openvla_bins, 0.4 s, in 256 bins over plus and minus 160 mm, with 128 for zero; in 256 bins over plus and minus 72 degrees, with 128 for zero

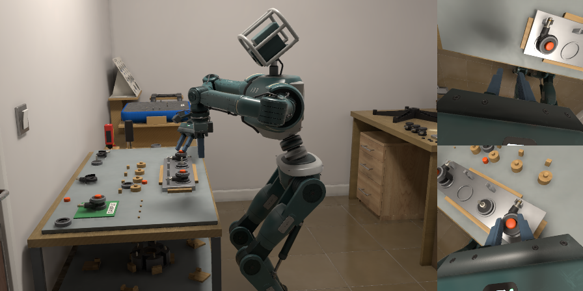R -167 13 2016, -41 85 -32, -77 -14 62, 31. L -63 28 1617, 3 97 25, -10 -24 96, 31. Base. Camera 585, -2 -97 -24

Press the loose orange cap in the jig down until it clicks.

125 119 129 128 128 128 72 128 128 128 128 128 128 71 128 128 128
